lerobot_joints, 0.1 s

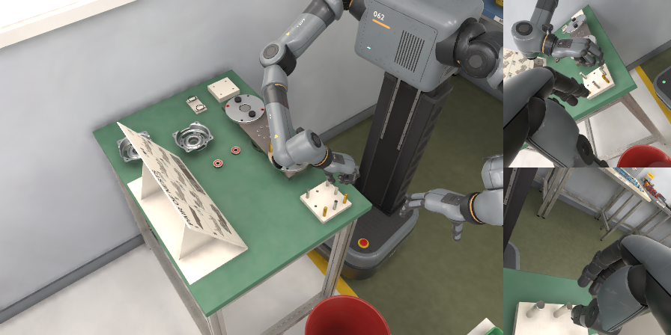R joints 56 20 -63 68 -79 85 86, 415 89 93, -6 4 -100, -80 59 8, 23, tips 16 27 124, 25 67 125, 6 67 125, -13 40 67. L joints 7 78 7 106 117 -93 -67, 449 380 242, 0 0 -100, 0 100 0, 96, tips 17 13 122, 29 -106 123, 6 -107 125, -18 -107 121. Torso joints 739. Base. Camera 1110 502 1124, -41 -47 -78, -74 68 -3
{"right_j1.pos": 56.1, "right_j2.pos": 20.4, "right_j3.pos": -62.6, "right_j4.pos": 68.1, "right_j5.pos": -79.1, "right_j6.pos": 84.9, "right_j7.pos": 85.7, "right_grip.pos": 24, "right_thumb_x.pos": 16.4, "right_thumb_y.pos": 27.3, "right_thumb_z.pos": 123.5, "right_index_x.pos": 25.3, "right_index_y.pos": 66.8, "right_index_z.pos": 124.8, "right_middle_x.pos": 5.6, "right_middle_y.pos": 66.7, "right_middle_z.pos": 124.7, "right_ring_x.pos": -13.1, "right_ring_y.pos": 40.4, "right_ring_z.pos": 66.9, "left_j1.pos": 6.7, "left_j2.pos": 78.3, "left_j3.pos": 6.8, "left_j4.pos": 105.8, "left_j5.pos": 117.4, "left_j6.pos": -92.8, "left_j7.pos": -67.2, "left_grip.pos": 100, "left_thumb_x.pos": 16.9, "left_thumb_y.pos": 12.7, "left_thumb_z.pos": 122.0, "left_index_x.pos": 29.1, "left_index_y.pos": -106.0, "left_index_z.pos": 123.5, "left_middle_x.pos": 5.6, "left_middle_y.pos": -106.9, "left_middle_z.pos": 124.6, "left_ring_x.pos": -18.0, "left_ring_y.pos": -107.0, "left_ring_z.pos": 121.0, "t1.pos": 739.3, "forward.pos": 0.0, "left.pos": 0.0, "turn_left.pos": 0.0}

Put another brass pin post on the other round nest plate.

{"right_j1.pos": 55.6, "right_j2.pos": 15.2, "right_j3.pos": -63.7, "right_j4.pos": 61.6, "right_j5.pos": -80.6, "right_j6.pos": 79.0, "right_j7.pos": 87.0, "right_grip.pos": 24, "right_thumb_x.pos": 16.5, "right_thumb_y.pos": 27.4, "right_thumb_z.pos": 123.5, "right_index_x.pos": 25.3, "right_index_y.pos": 66.9, "right_index_z.pos": 124.7, "right_middle_x.pos": 5.6, "right_middle_y.pos": 67.2, "right_middle_z.pos": 124.7, "right_ring_x.pos": -13.1, "right_ring_y.pos": 40.4, "right_ring_z.pos": 67.0, "left_j1.pos": 6.7, "left_j2.pos": 78.3, "left_j3.pos": 6.7, "left_j4.pos": 105.8, "left_j5.pos": 117.5, "left_j6.pos": -92.8, "left_j7.pos": -67.2, "left_grip.pos": 100, "left_thumb_x.pos": 16.9, "left_thumb_y.pos": 12.7, "left_thumb_z.pos": 122.0, "left_index_x.pos": 29.1, "left_index_y.pos": -106.0, "left_index_z.pos": 123.5, "left_middle_x.pos": 5.6, "left_middle_y.pos": -106.9, "left_middle_z.pos": 124.6, "left_ring_x.pos": -18.0, "left_ring_y.pos": -107.0, "left_ring_z.pos": 121.0, "t1.pos": 739.4, "forward.pos": 0.0, "left.pos": 0.0, "turn_left.pos": 0.0}
